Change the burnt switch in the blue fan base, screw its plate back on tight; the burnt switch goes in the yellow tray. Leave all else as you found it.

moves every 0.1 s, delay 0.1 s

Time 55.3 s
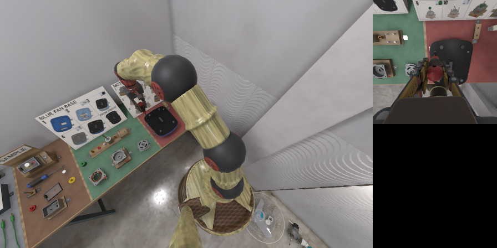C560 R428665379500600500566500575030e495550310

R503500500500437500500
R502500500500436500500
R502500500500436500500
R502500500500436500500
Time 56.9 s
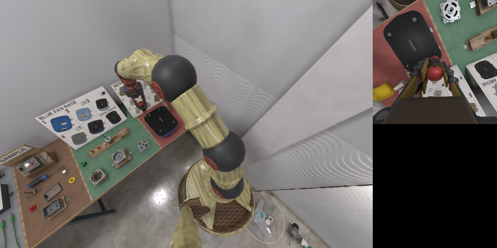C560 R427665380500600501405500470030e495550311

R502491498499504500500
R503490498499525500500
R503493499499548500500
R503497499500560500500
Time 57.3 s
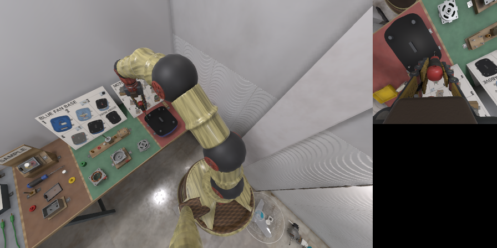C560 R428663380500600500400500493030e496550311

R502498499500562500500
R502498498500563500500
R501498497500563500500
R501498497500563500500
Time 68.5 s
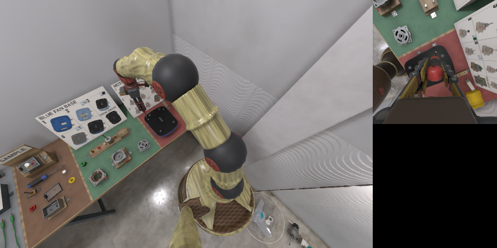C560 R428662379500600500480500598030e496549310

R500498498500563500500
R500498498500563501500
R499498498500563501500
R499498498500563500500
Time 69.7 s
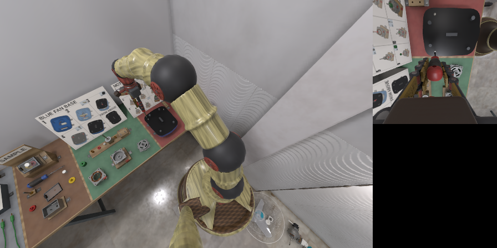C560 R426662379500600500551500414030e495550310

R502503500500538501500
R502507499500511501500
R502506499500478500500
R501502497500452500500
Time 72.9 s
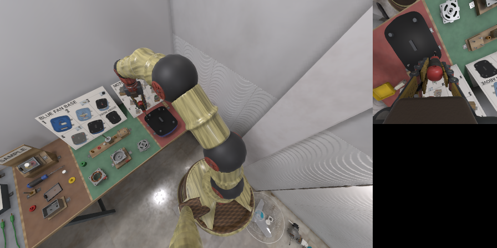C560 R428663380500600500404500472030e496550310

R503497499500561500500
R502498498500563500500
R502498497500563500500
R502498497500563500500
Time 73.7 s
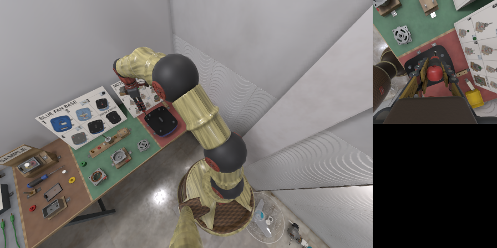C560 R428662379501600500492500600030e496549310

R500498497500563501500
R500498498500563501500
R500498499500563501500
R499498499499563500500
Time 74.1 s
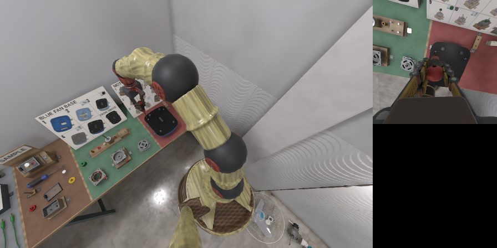C560 R428662378500600500564500577030e496549309

R499498499499563500500
R499498500500563500500
R500498500500564500500
R500497500500564501500
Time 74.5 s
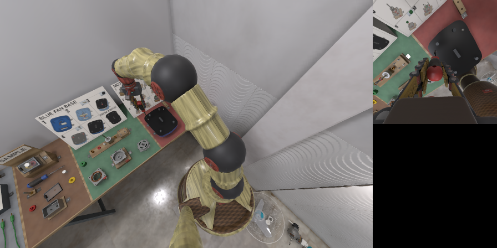C560 R427662378501600500600499498030e495550310

R501498500500563501500
R501498501500563500500
R501498501500563500500
R501498501500559500500
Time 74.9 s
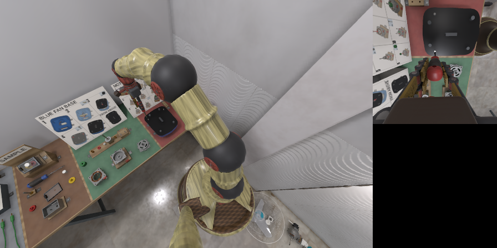C560 R426662379500600500560500420030e495550310

R501498500500538500500
R502498500500516500500
hold
hold
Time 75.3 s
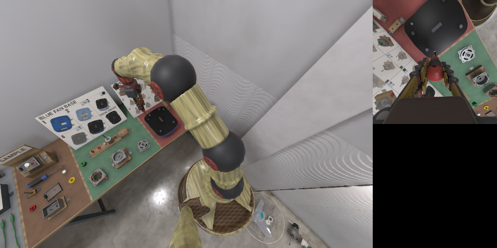C560 R426662379500600500507500400030e495550311

R501503499
R501508499500496500500
R502507498500476500500
R502503497500455500500
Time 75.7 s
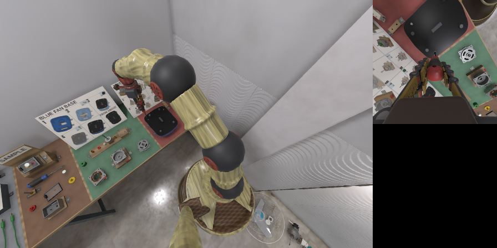C560 R426663380500600500509500400030e494551311

R502501497500442500500
R503500497500439500500
R503500497500439500500
R504500497500440500500
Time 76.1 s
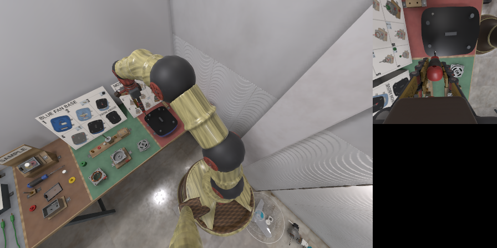C560 R426664379500600500573500432030e494550311

R504500498500439500500
R504500498500439500500
R504500499500439500500
R504500499500439500500
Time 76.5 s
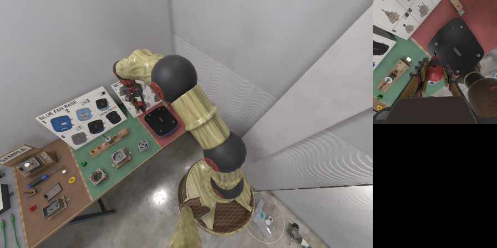C560 R427664378500600500599500510030e495550310

R503500499500439500500
R503500499500440500500
R503500500500440500500
R503500500500439500500
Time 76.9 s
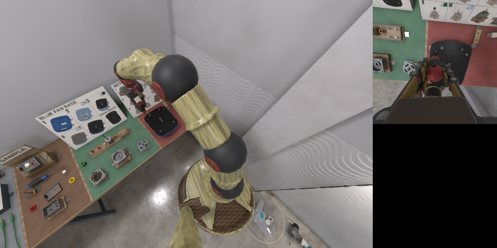C560 R428663378500600501558500582030e496549310

R502500500500439500500
R502500500500439500500
R502500500499439500500
R502500500499439500500
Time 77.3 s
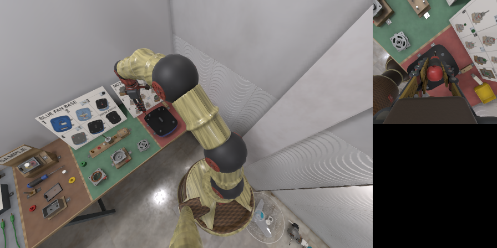C560 R428663379500600501466499594030e496549310

R501500500499440500500
R501500499500444500500
R501500499499463500500
R502500498499484500500
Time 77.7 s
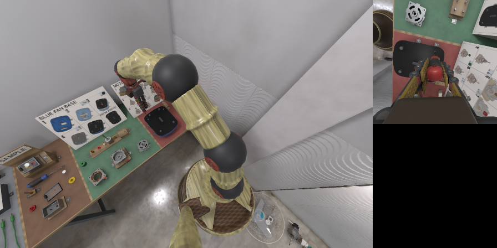C560 R428663380500600501409499541030e496550310

hold
R502500498
R502499498
R502496498
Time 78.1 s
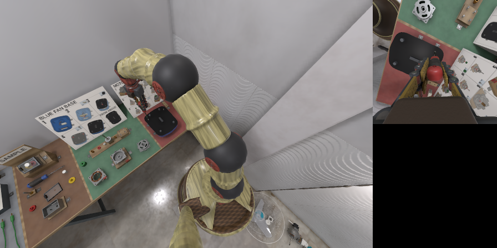C560 R428663380499600501406499535030e496549310

R502492498
R502486499499501499500
R504483501499503499500
R514486510500515500500
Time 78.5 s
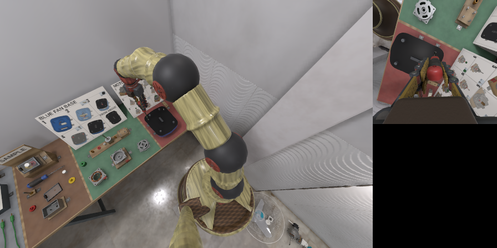C560 R428660380500600500407500536030e497549310

R527492520500530501500
R539495529500544501500
R546496535500552500500
R549496537500556500500
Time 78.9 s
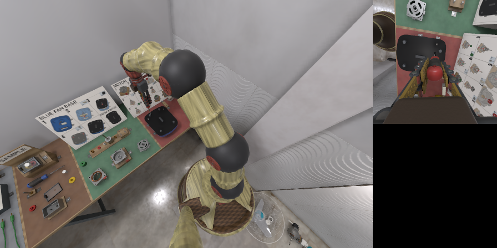C560 R438658387500600500426500567030e501548312

R550496537500556501500
R553498532500554505500
R557501527501551511500
R559509517504546516500e538487494
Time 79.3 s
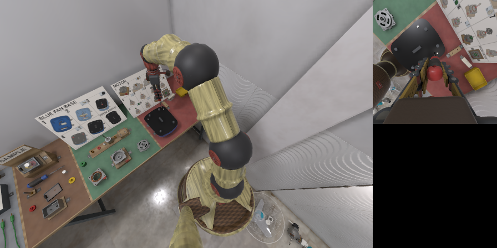C560 R460658403495600501505500600030e514546317

R558519509507542519500e538486486
R551533500510540519500e532491484
R543543496512540518500e521497485
R534546496513541513500
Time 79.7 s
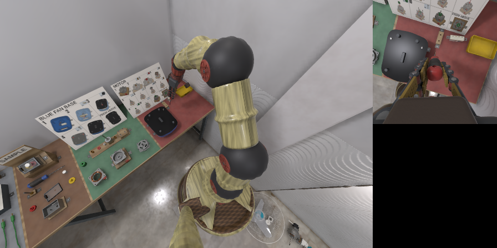C560 R481668407474594521561500579030e526541310

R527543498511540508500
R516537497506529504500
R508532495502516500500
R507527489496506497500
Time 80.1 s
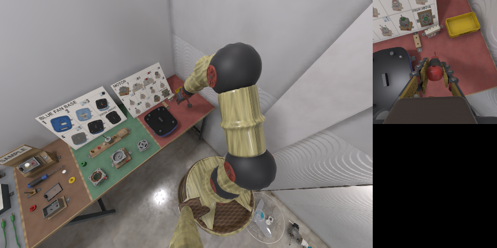C560 R491685406480587544591500541030e526544312

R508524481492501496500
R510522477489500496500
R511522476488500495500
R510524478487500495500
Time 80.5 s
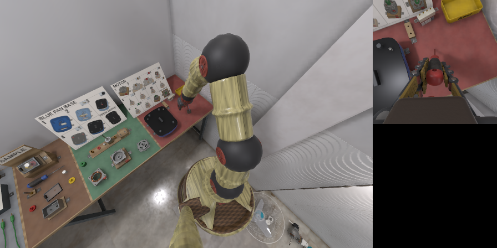C560 R493694400485592536592500539030e523543318

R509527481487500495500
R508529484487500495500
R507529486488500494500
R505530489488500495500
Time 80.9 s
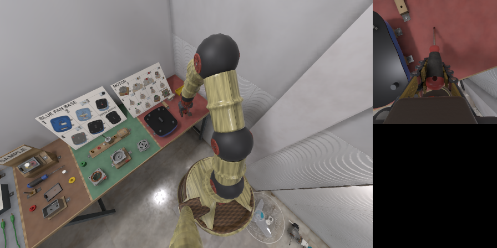C560 R497707392493598517592500539027e519550329

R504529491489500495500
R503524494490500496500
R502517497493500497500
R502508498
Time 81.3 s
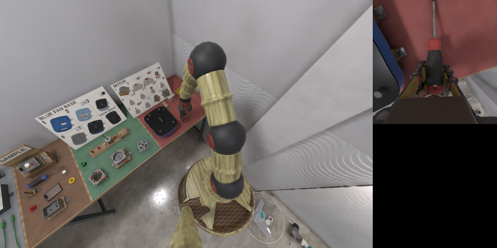C560 R498717388499600503592500539023e516557336

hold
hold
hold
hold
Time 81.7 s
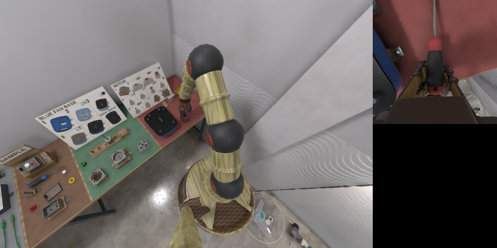C560 R498720388500600501592500539022e516559338

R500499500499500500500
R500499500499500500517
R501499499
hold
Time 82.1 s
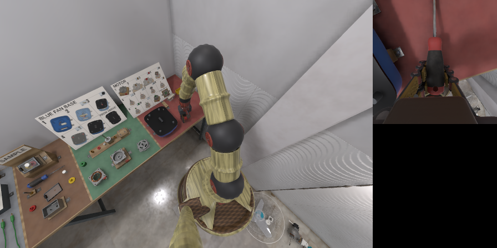C560 R498720388500600501592500539022e516559338

hold
hold
hold
R501496500
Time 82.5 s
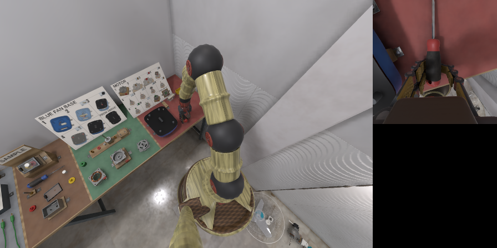C560 R498720388500600500592500539043e516559338

R501492500
R501485500
R501478499
R500472499
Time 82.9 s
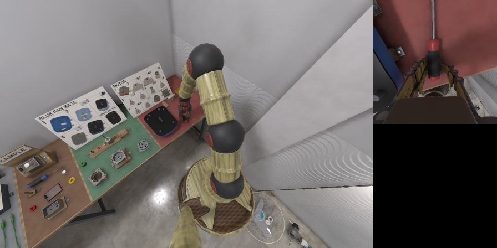C560 R498717388500600500592500539044e516557337

R500468499
R496465498500499500500
R491461497500498500500
R482459495499496500500
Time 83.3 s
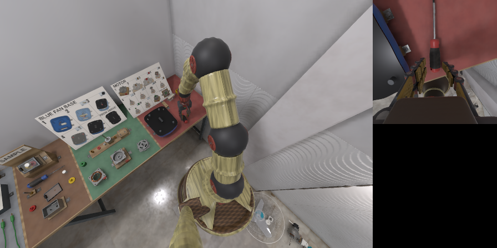C560 R498705388500600501592500539045e518550330

R473459494499494500500
R463466492499493500500
R455478490500491500500
R449490488500490500500
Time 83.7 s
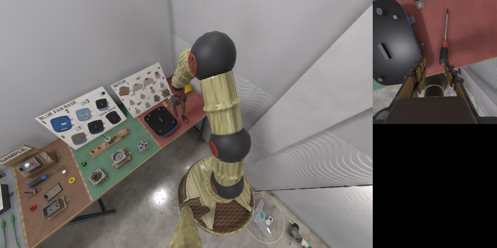C560 R487690386500600500589500546046e516543320

R446498488499489500500
R447501488499489501500
R451499489500490501500
R461496490500492501500
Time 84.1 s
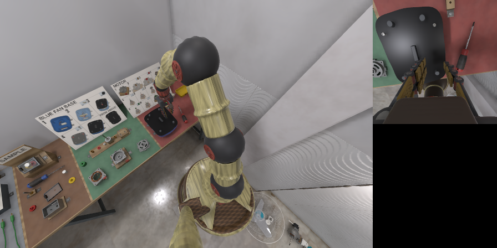C560 R463688381501600500580499560046e504546317

R474496492500494501500
R486497496
hold
hold
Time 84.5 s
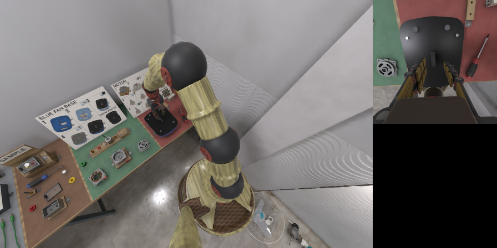C560 R453687379501600500576499566046e501546317

hold
hold
R501507499500500501482
R501517498
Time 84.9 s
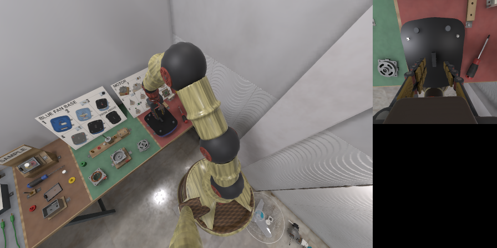C560 R453687379500600500576500565046e501547317

R501528498
R500530499
R501524499
R501513499
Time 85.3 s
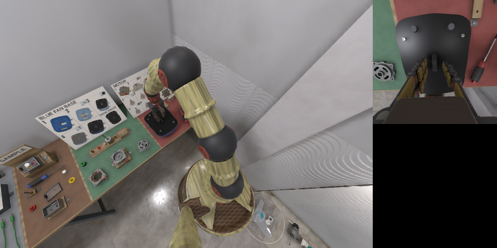C560 R453698378500600500576500565036e497551321

R502504499
hold
hold
hold
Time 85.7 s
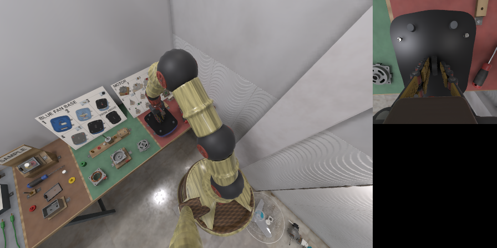C560 R453702378500600500576500565028e496553322

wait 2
R501498500500500500472
hold
R501498499
hold
